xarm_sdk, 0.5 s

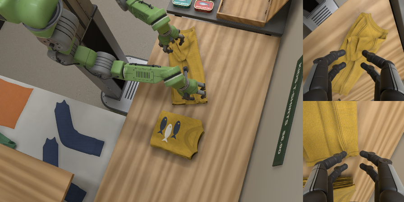R 540 -135 881, 35 13 -93, 87 32 37, 31, tips 19 -24 147, 18 23 147, -18 24 147, -18 -24 146. L 359 72 906, 12 14 -98, 61 77 18, 40, tips 18 28 147, 18 -28 147, -18 -27 147, -18 27 147. Base. Camera 657 -511 2052, -25 23 -94, 93 33 -17
right.set_servo_cartesian([540.0, -135.3, 881.4, 158.1, 0.1, 110.3])
right.set_gripper_position(210)
right.move_thumb(18.5, -23.7, 146.8)
right.move_index(18.4, 23.4, 146.5)
right.move_middle(-18.4, 23.7, 146.5)
right.move_ring(-18.4, -23.7, 146.5)
left.set_servo_cartesian([359.0, 72.1, 906.3, 169.7, 0.4, 141.4])
left.set_gripper_position(267)
left.move_thumb(18.5, 27.9, 147.0)
left.move_index(18.4, -27.7, 147.0)
left.move_middle(-18.4, -27.2, 147.1)
left.move_ring(-18.4, 27.3, 146.9)
base.move(0.0, 0.0, 0.0)

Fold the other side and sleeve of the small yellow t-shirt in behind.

right.set_servo_cartesian([540.2, -135.2, 881.3, 158.1, 0.2, 110.3])
right.set_gripper_position(208)
right.move_thumb(18.5, -23.8, 146.8)
right.move_index(18.4, 23.5, 146.5)
right.move_middle(-18.4, 23.8, 146.5)
right.move_ring(-18.4, -23.8, 146.4)
left.set_servo_cartesian([361.9, 82.8, 894.3, 173.5, 0.0, 140.7])
left.set_gripper_position(255)
left.move_thumb(18.5, 27.5, 146.9)
left.move_index(18.4, -27.4, 147.0)
left.move_middle(-18.4, -27.0, 147.0)
left.move_ring(-18.4, 26.6, 146.8)
base.move(0.1, -0.1, 0.0)
